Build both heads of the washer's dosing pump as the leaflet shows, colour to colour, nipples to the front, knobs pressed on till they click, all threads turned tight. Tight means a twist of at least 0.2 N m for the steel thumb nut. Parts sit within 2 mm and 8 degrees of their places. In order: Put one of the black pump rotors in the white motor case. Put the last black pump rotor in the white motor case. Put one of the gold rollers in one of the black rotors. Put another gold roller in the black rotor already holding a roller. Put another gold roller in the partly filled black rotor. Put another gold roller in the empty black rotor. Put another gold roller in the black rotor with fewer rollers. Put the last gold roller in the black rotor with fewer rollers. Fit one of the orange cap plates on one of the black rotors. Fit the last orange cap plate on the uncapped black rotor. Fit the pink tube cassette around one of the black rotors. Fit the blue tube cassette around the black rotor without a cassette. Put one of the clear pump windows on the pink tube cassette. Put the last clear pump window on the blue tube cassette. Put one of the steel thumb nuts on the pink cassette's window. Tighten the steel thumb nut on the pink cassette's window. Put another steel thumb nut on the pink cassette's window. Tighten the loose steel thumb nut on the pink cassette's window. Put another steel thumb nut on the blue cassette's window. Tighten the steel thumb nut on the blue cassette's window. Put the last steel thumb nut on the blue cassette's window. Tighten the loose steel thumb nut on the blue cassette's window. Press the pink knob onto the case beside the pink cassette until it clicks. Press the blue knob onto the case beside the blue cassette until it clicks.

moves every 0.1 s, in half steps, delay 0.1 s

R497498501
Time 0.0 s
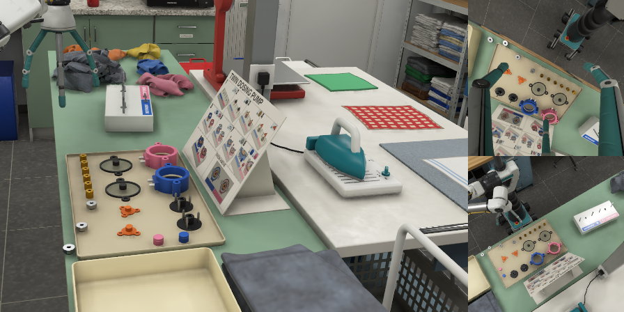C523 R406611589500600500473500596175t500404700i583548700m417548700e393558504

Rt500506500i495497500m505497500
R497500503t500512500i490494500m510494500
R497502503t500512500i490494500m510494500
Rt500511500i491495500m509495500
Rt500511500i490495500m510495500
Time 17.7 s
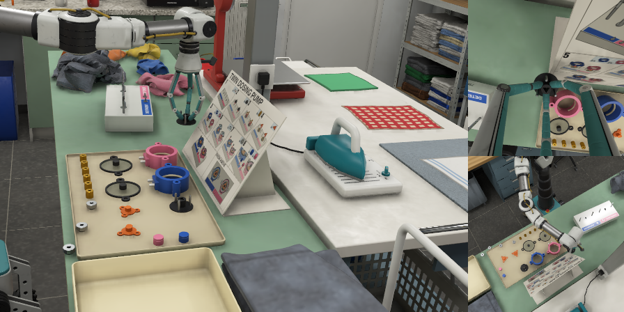C523 R475657683500600500492500400016t500486699i512508699m487508699e408582623

hold
hold
R486478515500514500500
R474462533500526500500
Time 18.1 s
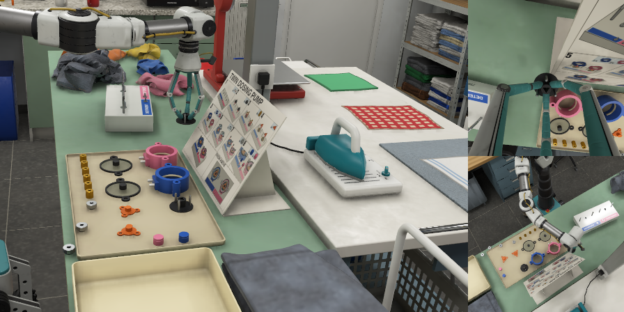C523 R475656683500600500491500400016t500486699i512508699m487508699e408582623

R454448563500538500500
R436450585500540500500
R425456604500540500500
R419462610500540500500
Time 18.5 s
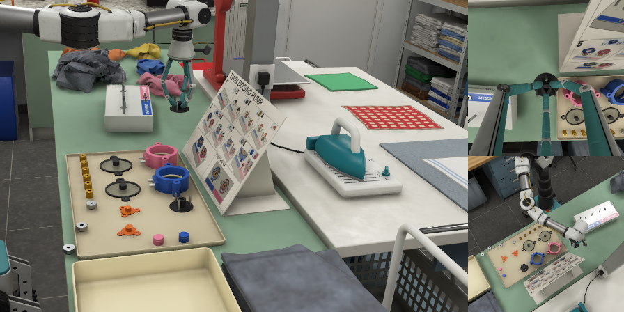C523 R466648696500600500469500405016t500486699i512508699m487508699e409579627

R416468615500542500500
R416474615499542502500
R415478617499542502500
R415482617499540502500
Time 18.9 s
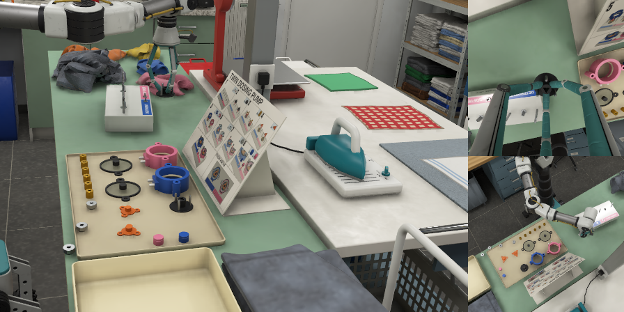C523 R453644715500600500447500415016t500486699i512508699m487508699e409578638

R415484617500540500500
R415486617500540500500
R415488617500542500500
R415492617500542500500
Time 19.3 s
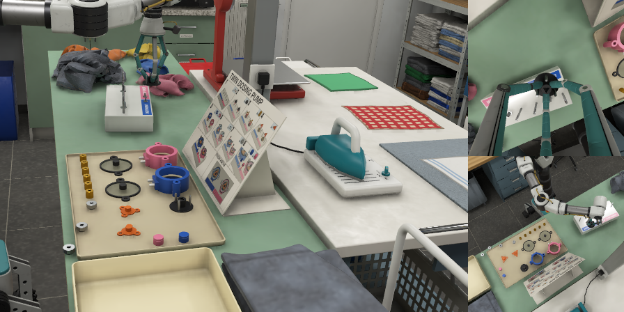C523 R439642735500600500428499430016t500486699i512508699m487508699e408577652

R415496617501542498500
R415498617501540498500
R415502617501540498500
R416506615500540500500
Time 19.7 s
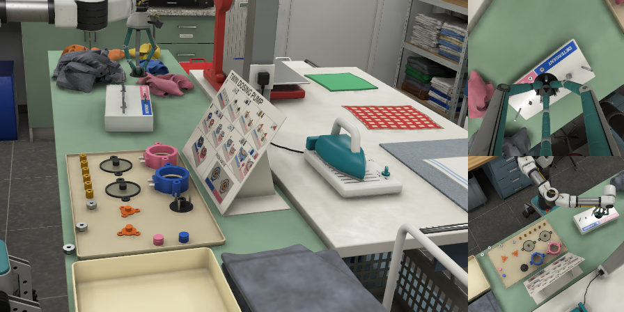C523 R425642755500600500414500449016t500486699i512508699m487508699e404577669

R419514610500540500500
R425522600502540501500
R443530578503540499500
R461532551501540498500
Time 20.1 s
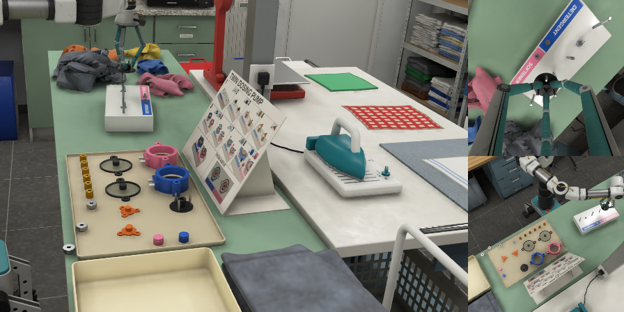C523 R412645773499600500404499471016t500486699i512508699m487508699e396578685

R480524526501528498500
R489512510
hold
hold
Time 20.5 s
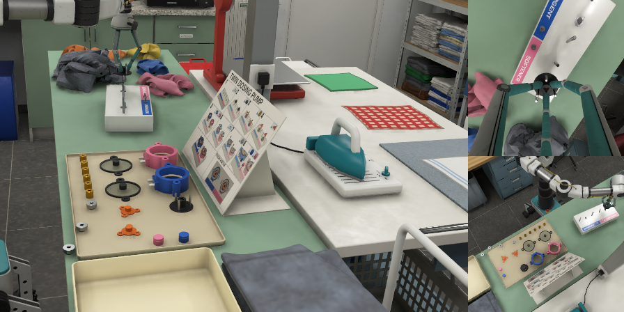C523 R410649776500600500401500483016t500486699i512508699m487508699e395580687

hold
R496518502
R496538502
R495554504
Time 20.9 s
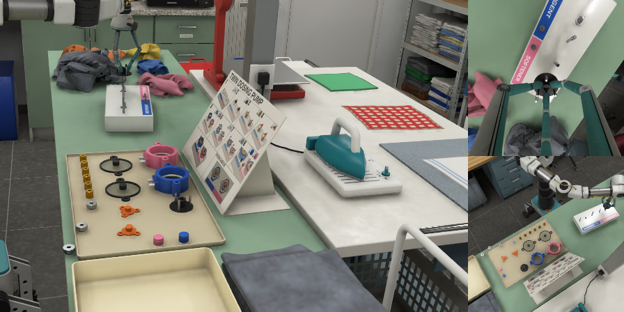C523 R410651776500600500401500483016t500486699i512508699m487508699e395581688

R495554504
R495538501
R496520500
hold
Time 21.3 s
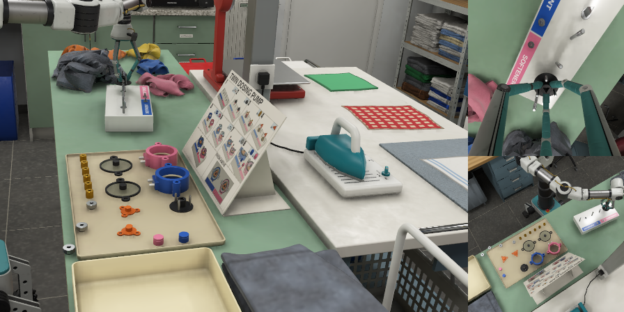C523 R410659776500600500401500483016t500486699i512508699m487508699e394585688

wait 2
R496498502
R496500502
R496504502
R497508501
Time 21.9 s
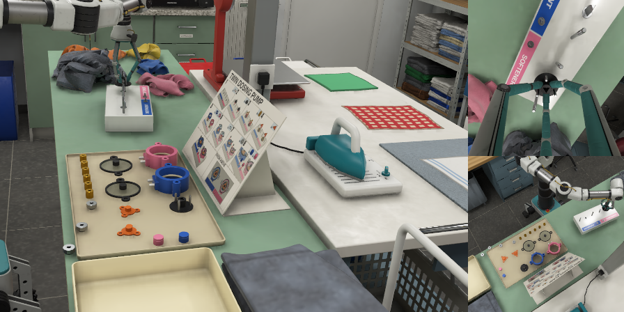C523 R410659777500600500401500483016t500486699i512508699m487508699e394586688

R497514501
R497518501
R497522501
R497522501
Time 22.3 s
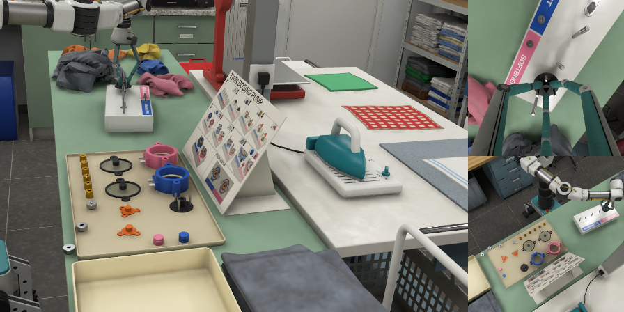C523 R410663776500600500401500483016t500486699i512507699m488508699e394587688

R497518501
R497512501
hold
hold
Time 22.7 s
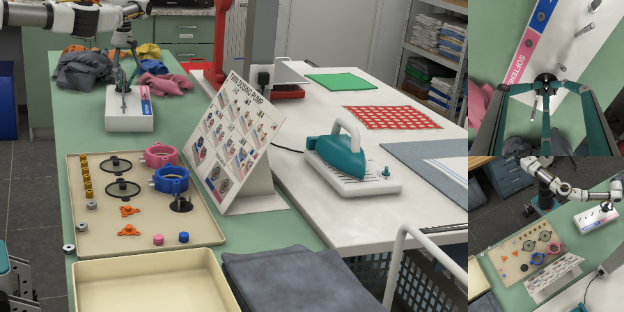C523 R410665776500600500401500483016t500486699i513507699m488508699e393589688

hold
Rt500503499i495497498m505498498
Rt500501500i498499500m502499500
Rt500499500i501500500m499500500
Rt500499500i501501500m499501500
Rt500498500i501501500m498501500
Rt500498500i502501500m498501500
Rt500495500i505503500m495503500
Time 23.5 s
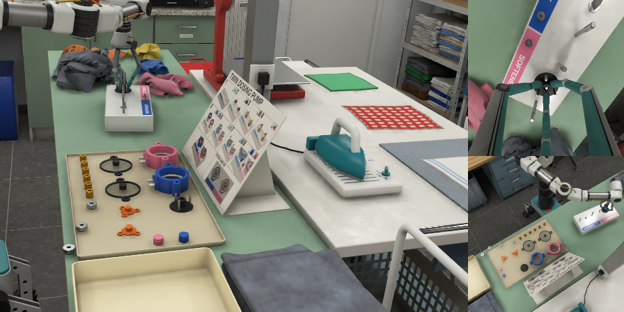C523 R410665776500600500401500483021t500484699i515509700m485509700e393589688

Rt500493500i506504500m494503500
Rt500494500
Rm497501500
hold
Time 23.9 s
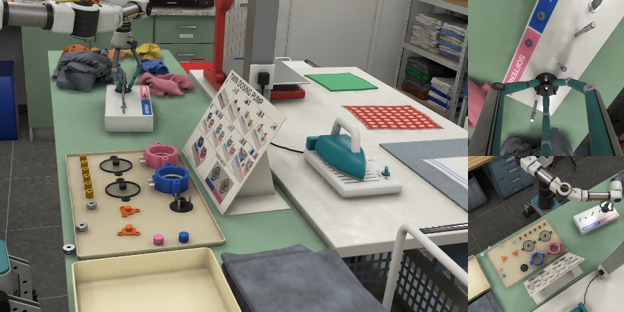C523 R410665776500600500401500483035t500476699i521512700m479512700e393589688

hold
R497496501
R496480500
R496458500
R497430501
R499414497
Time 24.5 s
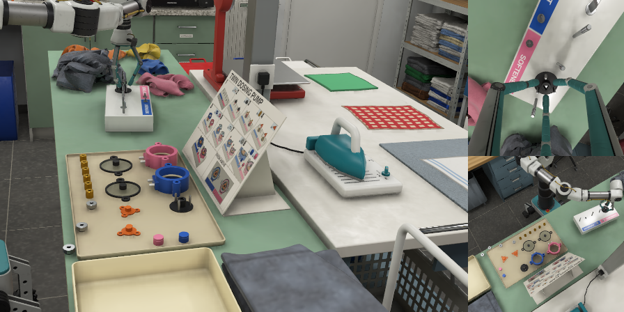C523 R410660776500600500401500483035t500476699i521512700m479512700e394586688

R508418475499494502500
R516438445499486502500
R530460409500480500500
R540476384500478500500
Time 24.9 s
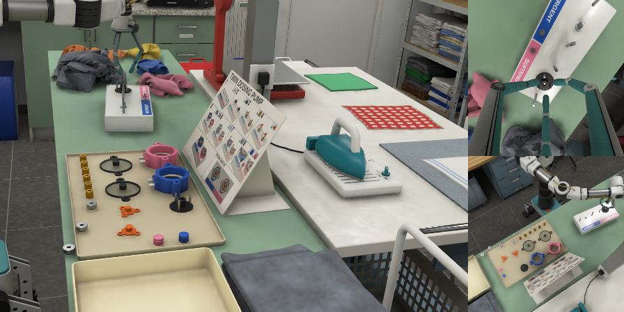C523 R412649769500600500403500477035t500476699i521512700m479512700e399580680

R545484371500478500500
R547490368497478501500
R547494368497478501500
R547498368497476501500
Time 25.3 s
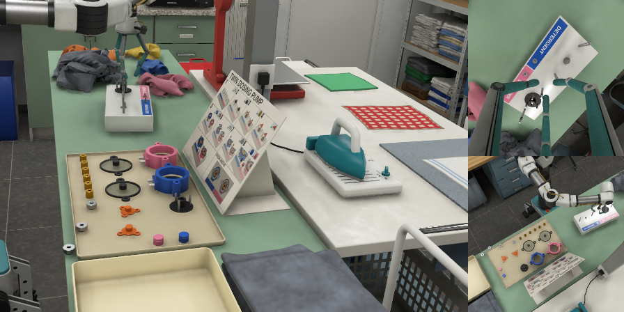C523 R421647747500600500407500464035t500476699i521512700m479512700e407580659

R546500367499476502500
R546502367499478502500
R546504367500478500500
R547504368498478499500
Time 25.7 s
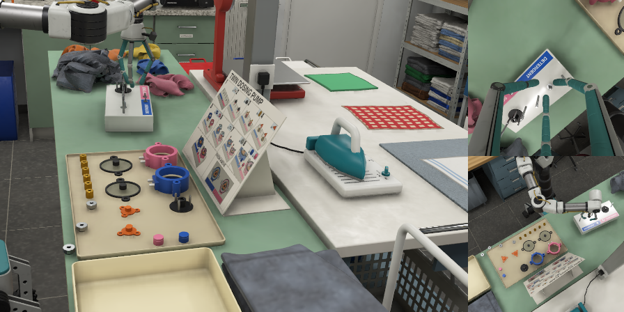C523 R429647724500600501412500452035t500476699i521512700m479512700e409581637

R547506368498478499500
R547506368497478501500
R547508368499478502500
R547508368499478502500
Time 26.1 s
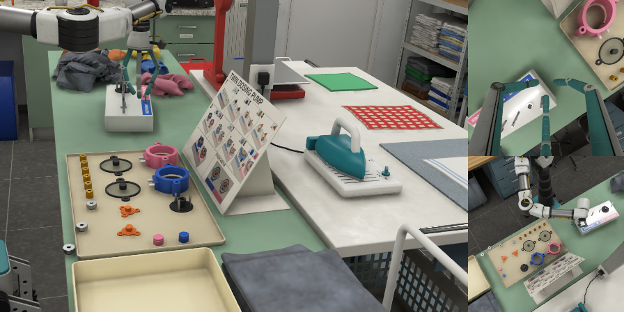C523 R438649701500600500419500441035t500476699i521512700m479512700e407582618

R548508366500478500500
R546510367498478499500
R546512367498478499500
R546512367498478499500
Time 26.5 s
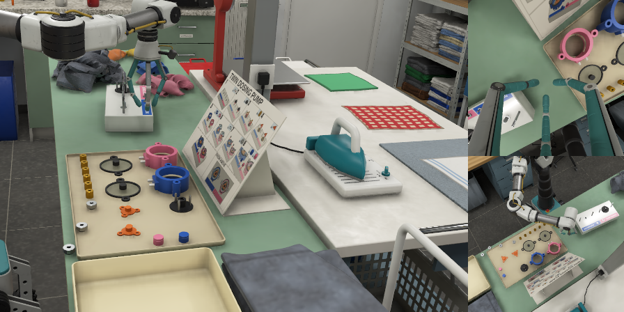C523 R446651678500600500428500431035t500476699i521512700m479512700e402582601

R547512368500478500500
R547512368500478500500
R547514368500478500500
R547516368498478499500
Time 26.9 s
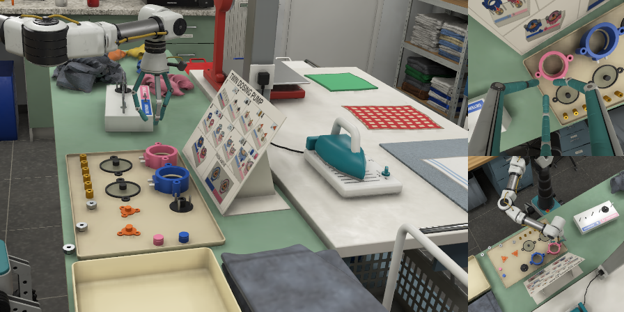C523 R455654656499600500437500422035t500476699i521512700m479512700e396582588

R547516368498478499500
R547518368498478499500
R546520370500478500500
R546522370501478498500
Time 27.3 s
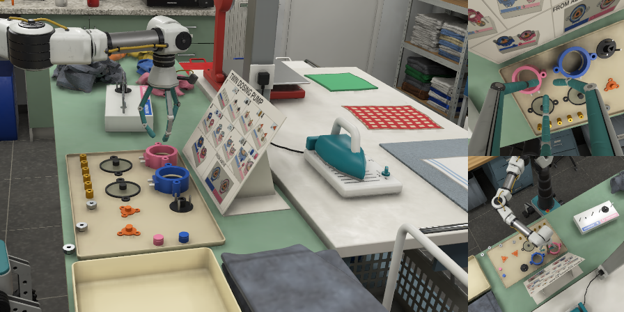C523 R464657633499600500448500415035t500476699i521512700m479512700e391583581

R546522370499478497500
R546524370499478497500
R545528371498478499500
R544534373498478499500
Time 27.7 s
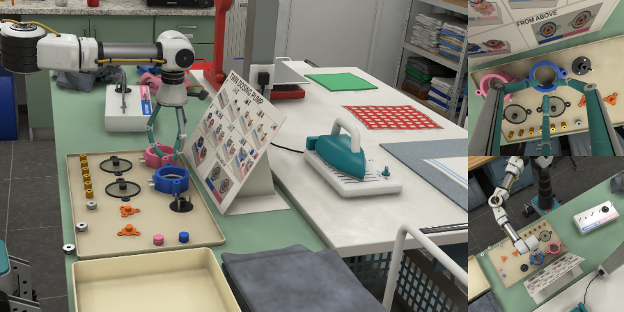C523 R472662610499600500460500409035t500476699i521512700m479512700e389584578

R543538379498478499500
R538542392499478497500
R527544418499478497500
R517540447499478497500
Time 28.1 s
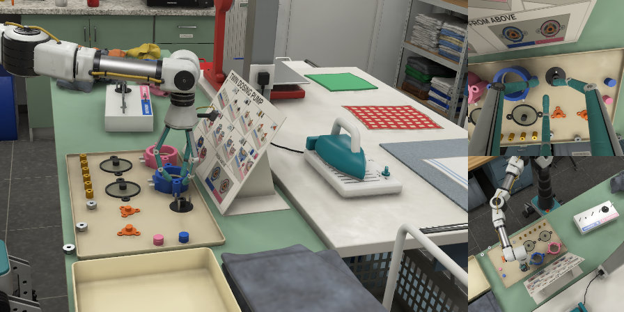C523 R479669591499600501472500404035t500476699i521512700m479512700e390586580

R506528474
R501512491498492499500
hold
R495496501
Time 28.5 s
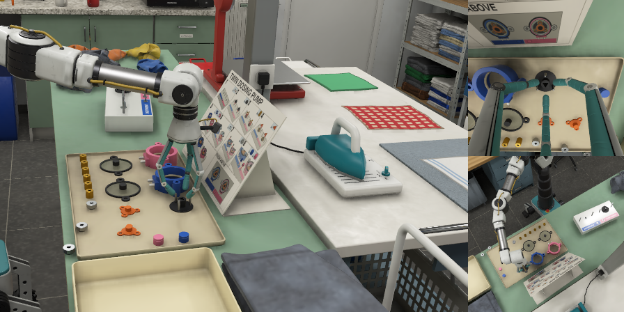C523 R481673588500600500478500402035t500476699i521512700m479512700e391588582

hold
hold
R495514504
R494532506
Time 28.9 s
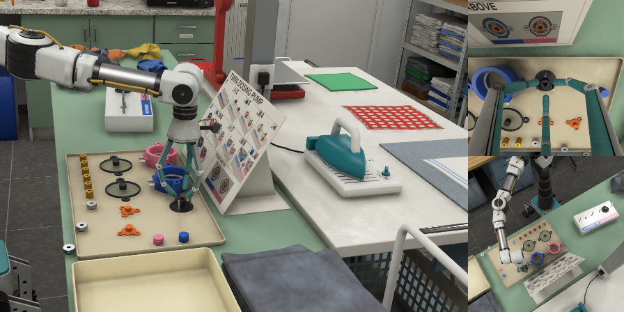C523 R481674588500600500478500402035t500476699i521512700m479512700e391588581

R494538506
R496532502
R496516502
hold
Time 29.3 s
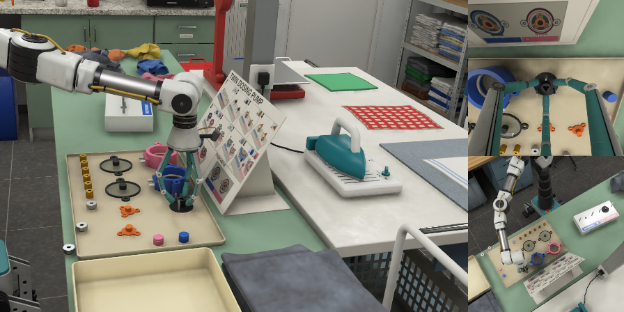C523 R480680588500600500478500402035t500476699i521512700m479512700e392591583

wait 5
R496494502
hold
hold
hold
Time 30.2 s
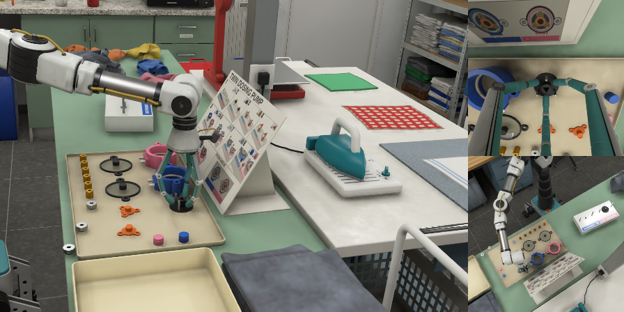C523 R480680588500600500478500402035t500476699i521512700m479512700e391591583

Rt500503500i497498500m503498500
Rt500505500i495497500m505497500
Rt500505500i495497500m505497500
Rt500505500i495497500m505497500
R495496501t500505500i495497500m505497500
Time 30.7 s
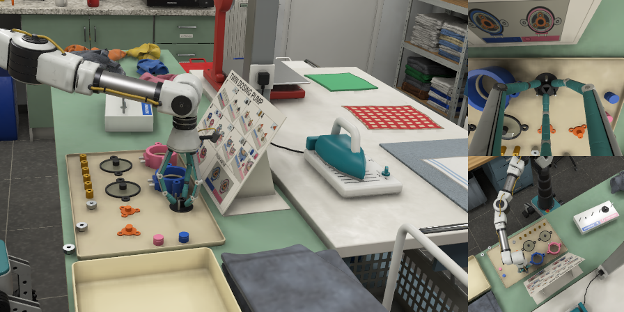C523 R480680588500600500478500402024t500481699i516509700m484509700e392591583

Rt500505500i495497500m505497500
Rt500505500i495497500m505497500
Rt500502499i495497498m504498498
Rt500505498i491495496m508496496
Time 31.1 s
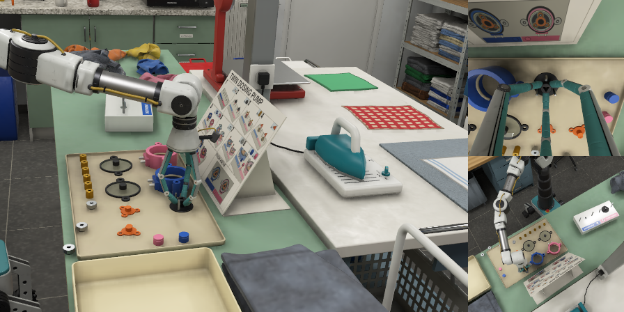C523 R480680588500600500478500402016t500485700i513507701m487507700e391591583

hold
R496492502i493496497
R495472504500498500500m507496498
R492446509500494500500
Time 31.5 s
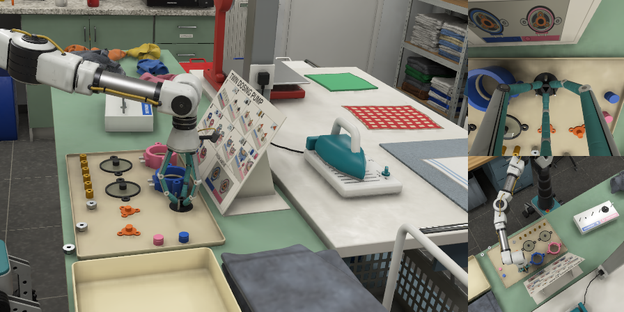C523 R480679588500600500478500402015t500486699i512507700m488507699e391590582

R482424531500488500500e491466483
R470412554500484500500
R460416583500480500500
R452424602500480500500
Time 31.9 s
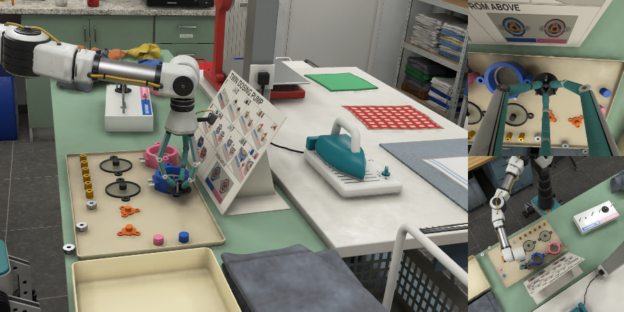C523 R477666596500600500486500401015t500486699i512507700m487507700e389584578

R447438615500478500500
R445448618500478500500
R444456623502478501500
R443460624501478503500
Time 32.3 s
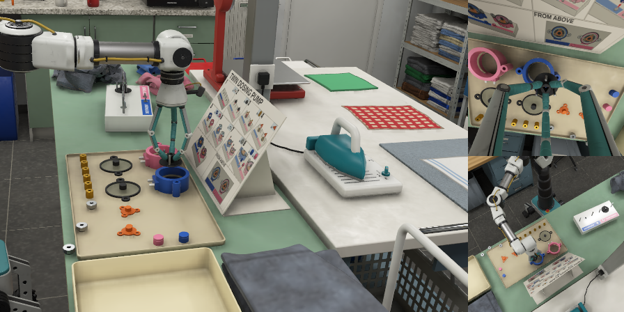C523 R468657615501600499499499400015t500486699i512507700m487507700e387581576

R442464626501478503500
R442468626501478503500
R442470626502480501500
R442472626502480501500e527494537
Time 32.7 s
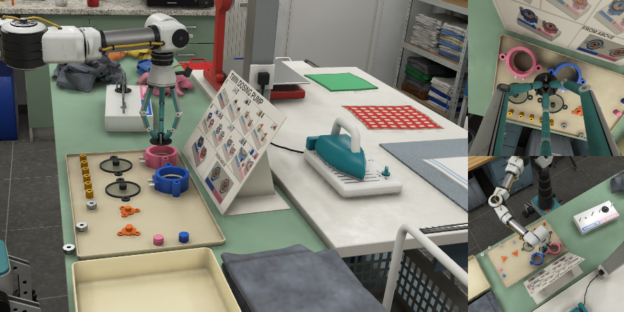C523 R459652637500600500512500401015t500486699i512507700m487507700e390581580

R442474626500478500500
R442476626500478500500
R441480625500478500500
R441482625502478501500
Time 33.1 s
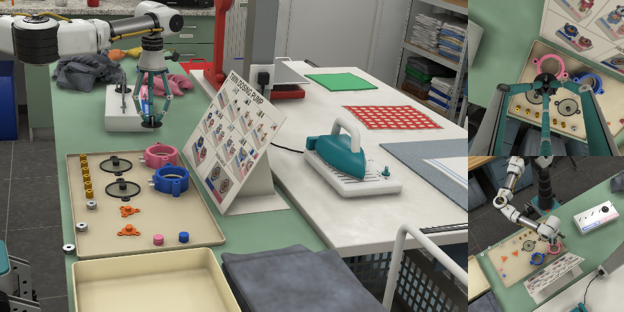C523 R450648658500600500525499403015t500486699i512507700m487507700e396580588

R441482628502478501500
R441484628502478501500
R441486628500478500500
R441488628500478500500e534494585
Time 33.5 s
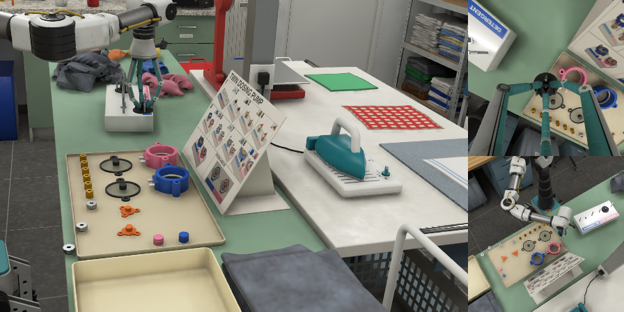C523 R440646680500600500537500407015t500486699i512507700m487507700e402581600

R441488628500480500500e530498587
R441490628502480501500e527498592
R441494625502478501500
R442496626502478501500
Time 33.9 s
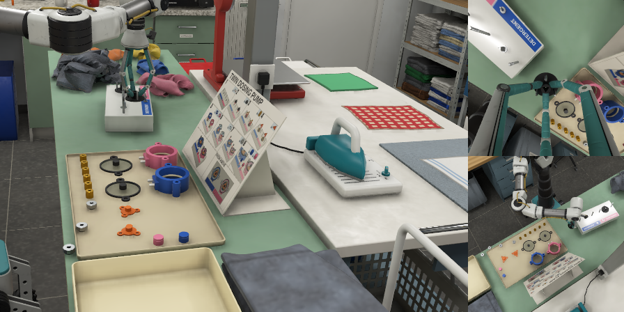C523 R431645701500600500548500412015t500486699i512507700m487507700e407580616

R441500628500478500500
R442502626500478500500
R446508616501478498500
R452518602501480498500
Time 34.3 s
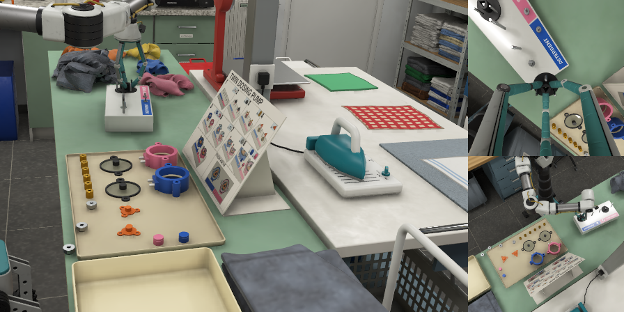C523 R422646722499600500559500419015t500486699i512507700m487507700e409580635

R465538572501484498500
R479558543501488498500
R489562519
R495556504
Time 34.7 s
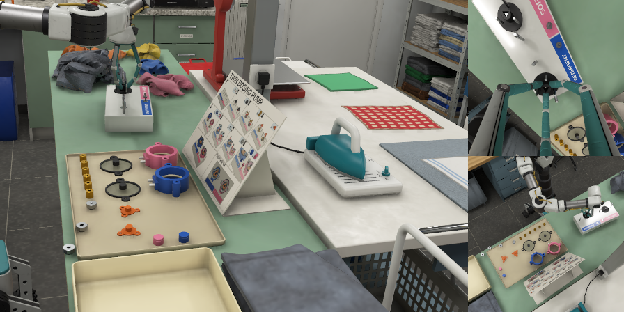C523 R418654732500600500566500425015t500486699i512507700m487507700e409584644

R496534500
R497516501
hold
hold
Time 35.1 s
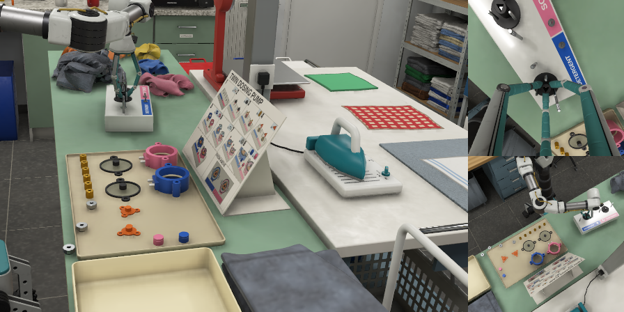C523 R417659732500600500566500425015t500486699i512507700m487507700e408587643

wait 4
R497498501
hold
hold
R498500499499498502500t500506498
R499502497
R499506497500496500500
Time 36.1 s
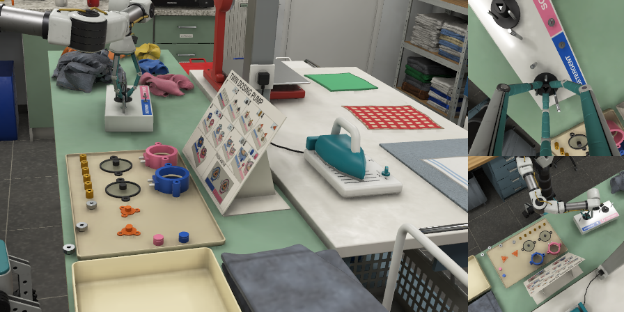C523 R418659732500600500566500425015t500486699i512507700m487507700e408587644

R498508499
R497514501
R497518501
R497522501
